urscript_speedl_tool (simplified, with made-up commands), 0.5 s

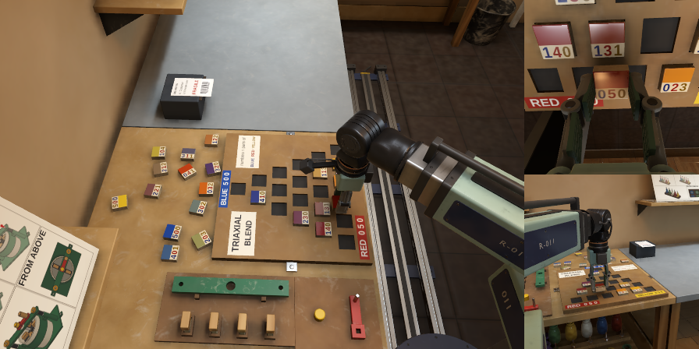R 187 784 520, -1 100 0, 3 0 100, 35. Base. Camera 842, 0 80 60, 100 0 0

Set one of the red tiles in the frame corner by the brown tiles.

speedl(in_tool([-0.006, -0.003, 0.001, 0.00, 0.00, 0.00]), a=5)
rq_move(186)
set_base([0.000, 0.001, 0.000])
